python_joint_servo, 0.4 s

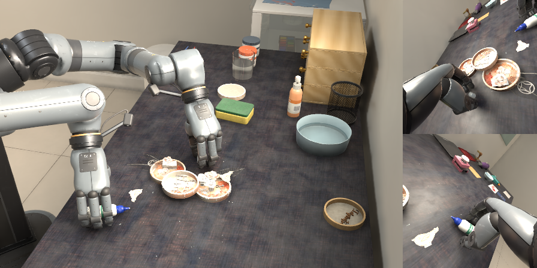R joints 107 2 -81 68 -111 94 -72, 461 222 767, 1 1 -100, 93 -36 0, 43, tips 17 17 123, 26 77 125, 6 77 124, -15 77 121. L joints -33 62 41 128 74 -71 4, 411 487 766, 0 0 -100, -100 10 0, 26, tips 17 -25 123, 25 -68 125, 6 -68 124, -13 -40 67. Torso joints 413. Camera 1146 38 1437, -70 43 -57, 52 85 0
right.servo_j([1.860, 0.040, -1.409, 1.180, -1.938, 1.640, -1.265])
right.gripper.move(0.043)
right.move_thumb(0.017, 0.017, 0.123)
right.move_index(0.026, 0.077, 0.125)
right.move_middle(0.006, 0.077, 0.124)
right.move_ring(-0.015, 0.077, 0.121)
left.servo_j([-0.571, 1.074, 0.713, 2.233, 1.291, -1.246, 0.077])
left.gripper.move(0.026)
left.move_thumb(0.017, -0.025, 0.123)
left.move_index(0.025, -0.068, 0.125)
left.move_middle(0.006, -0.068, 0.124)
left.move_ring(-0.013, -0.040, 0.067)
torso.move(0.413)

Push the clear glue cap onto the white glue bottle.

right.servo_j([1.860, 0.040, -1.409, 1.179, -1.937, 1.640, -1.266])
right.gripper.move(0.030)
right.move_thumb(0.017, 0.024, 0.123)
right.move_index(0.026, 0.069, 0.125)
right.move_middle(0.006, 0.068, 0.124)
right.move_ring(-0.015, 0.069, 0.121)
left.servo_j([-0.571, 1.074, 0.712, 2.232, 1.291, -1.245, 0.076])
left.gripper.move(0.013)
left.move_thumb(0.017, -0.032, 0.123)
left.move_index(0.024, -0.059, 0.125)
left.move_middle(0.006, -0.060, 0.125)
left.move_ring(-0.013, -0.040, 0.066)
